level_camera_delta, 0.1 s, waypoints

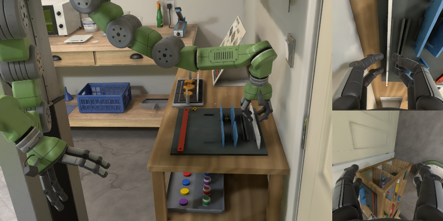R -237 511 699, 60 80 -2, -80 60 -1, 126, tips 18 -74 147, 18 74 147, -18 74 147, -18 -74 147. L 286 571 1147, 2 97 26, -99 0 10, 17, tips 18 17 146, 18 -17 146, -18 -16 146, -18 17 146. Base. Camera 640, -3 42 91, 100 6 0

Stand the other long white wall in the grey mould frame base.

R500500501500500500500i500500500 L500520500499501499501t500499500i500500500m500499500r500501500 B500500500
